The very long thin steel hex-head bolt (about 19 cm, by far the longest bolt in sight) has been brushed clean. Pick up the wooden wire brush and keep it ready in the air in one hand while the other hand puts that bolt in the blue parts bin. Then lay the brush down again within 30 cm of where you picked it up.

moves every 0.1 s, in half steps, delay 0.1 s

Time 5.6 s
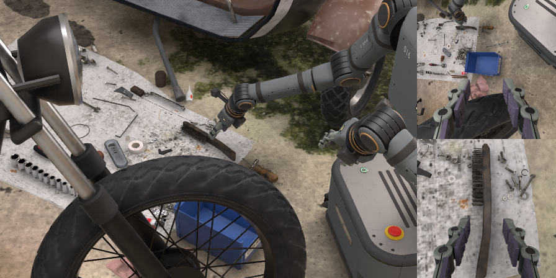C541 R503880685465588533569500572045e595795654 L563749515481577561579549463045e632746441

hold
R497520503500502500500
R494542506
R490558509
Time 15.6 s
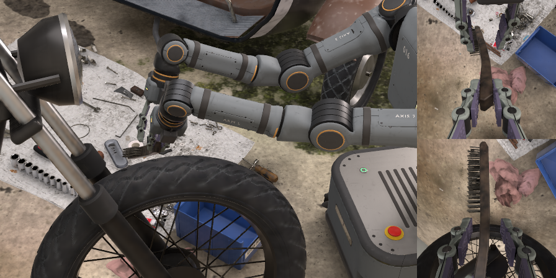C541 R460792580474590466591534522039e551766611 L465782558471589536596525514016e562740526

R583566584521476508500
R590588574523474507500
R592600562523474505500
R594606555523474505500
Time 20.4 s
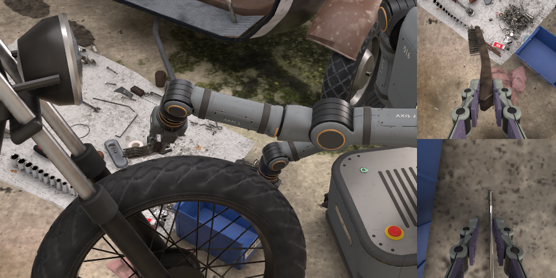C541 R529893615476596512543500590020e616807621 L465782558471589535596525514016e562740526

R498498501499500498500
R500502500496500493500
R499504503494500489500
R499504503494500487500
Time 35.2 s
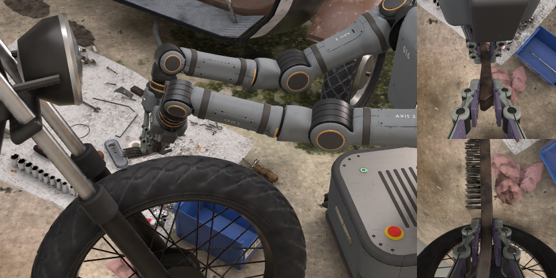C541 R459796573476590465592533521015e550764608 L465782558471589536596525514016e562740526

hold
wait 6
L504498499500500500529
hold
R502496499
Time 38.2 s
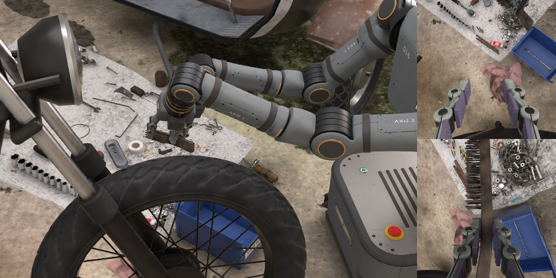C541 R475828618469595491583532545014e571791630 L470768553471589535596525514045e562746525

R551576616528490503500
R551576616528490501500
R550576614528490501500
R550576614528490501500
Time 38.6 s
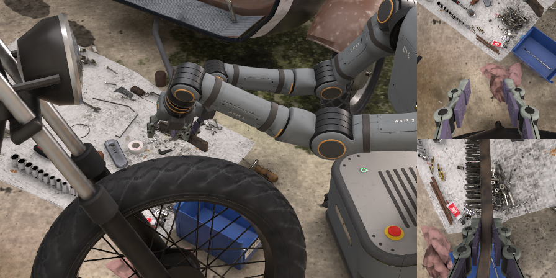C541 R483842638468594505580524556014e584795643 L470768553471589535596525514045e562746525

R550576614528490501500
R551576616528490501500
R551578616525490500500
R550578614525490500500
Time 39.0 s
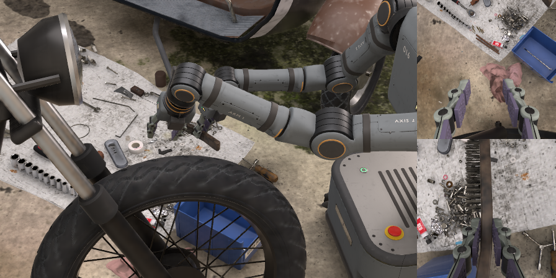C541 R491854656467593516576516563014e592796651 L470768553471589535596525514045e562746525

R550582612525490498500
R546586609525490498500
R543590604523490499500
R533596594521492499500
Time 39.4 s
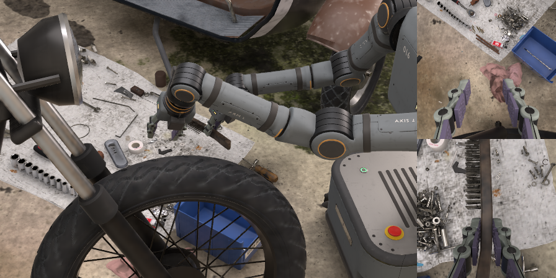C541 R498866671467591525573508568014e596795655 L470768553471589535596525514045e562746525

R522598579517494501500
R511592558
R501578535506498500500
R495560516
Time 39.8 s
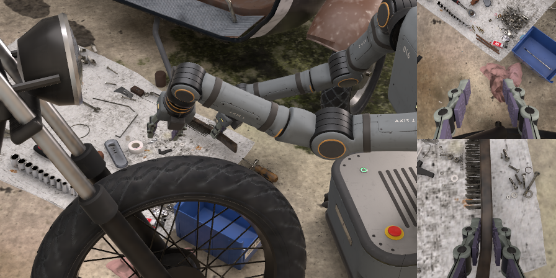C541 R502882685466588532570501571014e593795653 L470768553471589535596525514045e562746525

R492544507
R492530501
R495518497
R497508499501500502518
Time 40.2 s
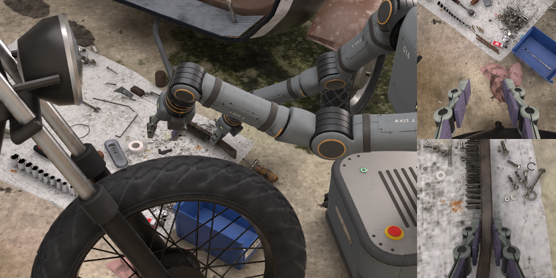C541 R501891688466588533570500571014e581792647 L470768553471589535596525514045e562746525

R499502498
hold
R499496498500500500500
hold
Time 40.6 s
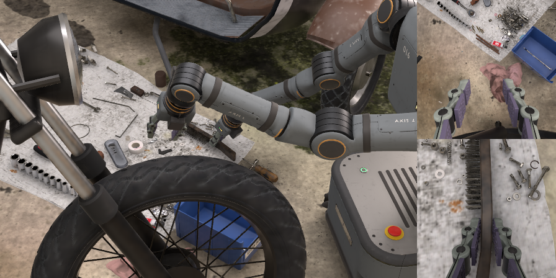C541 R501892688466588533570500571025e580792647 L470768553471589535596525514045e562746525

hold
hold
hold
R500486500500500500513
R500474500
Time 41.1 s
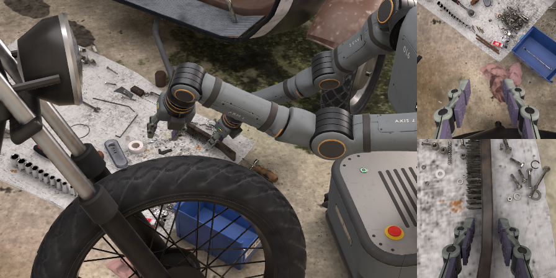C541 R501892687466588533570500571032e580792647 L470768553471589535596525514045e562746525

R501452502
R501434502
R501410502
R502396499
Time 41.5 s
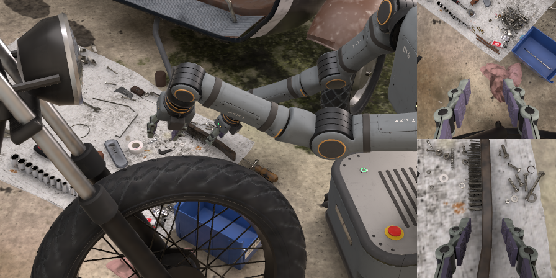C541 R500886688466588533570500571045e589794652 L470768553471589535596525514045e562745525

R502390499
R501394497
R501406497
R501420497
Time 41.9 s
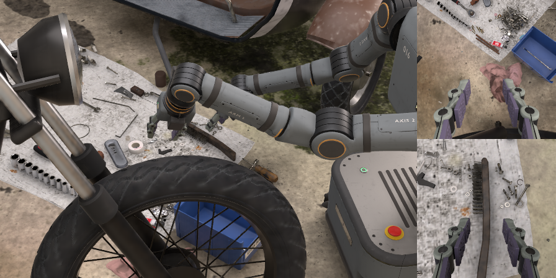C541 R501869688466588533570500571045e597792660 L470768553471589535596525514045e562745525

R502446499
hold
R500486500
hold
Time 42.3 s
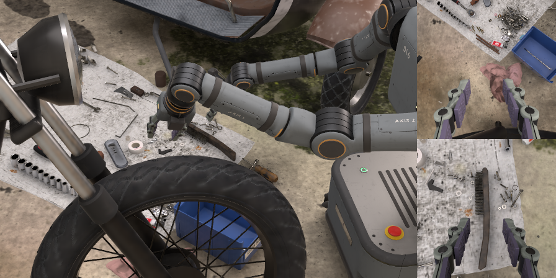C541 R501861687466588533570500572045e599790664 L470768553471589535596525514045e562746525

hold
R500496500
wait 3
R499496503
hold
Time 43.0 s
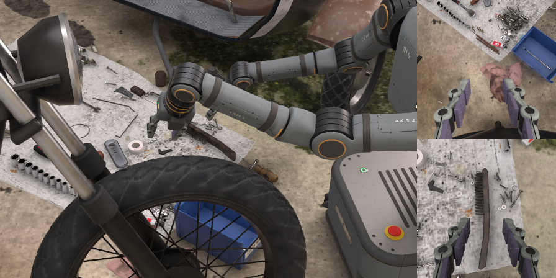C541 R501861687466588533570500571045e599790664 L470768553471589535596525514045e562746525

hold
hold
hold
hold
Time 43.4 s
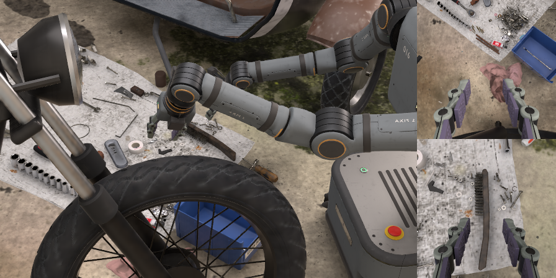C541 R500861688466588533570500572045e598790664 L470768553471589535596525514045e562746525

hold
hold
hold
hold
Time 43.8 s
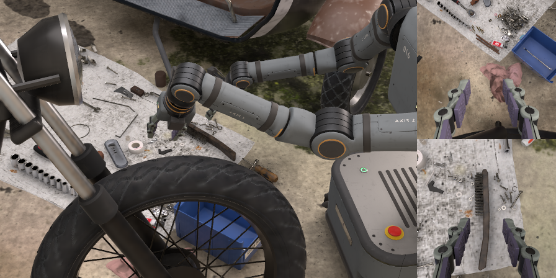C541 R500861688466588533570500571045e598790664 L470768553471589535596525514045e562746525

done
